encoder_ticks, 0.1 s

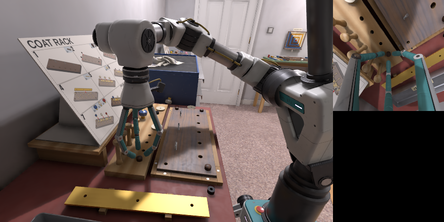R joints 138 8 -106 74 -62 87 134, 622 107 50, 0 0 -100, -30 95 0, 26, tips 0 -20 199, 17 10 200, -17 10 200. Torso joints 103. Base. Camera 551 505 362, 0 -91 -42, -100 -1 3
3616,2136,845,2884,1341,3035,3574,26,0,-20,199,17,10,200,-17,10,200,103,0,0,2048

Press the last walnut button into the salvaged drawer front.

3605,2136,840,2894,1333,3020,3584,23,0,-18,199,15,9,200,-14,9,200,103,0,0,2048
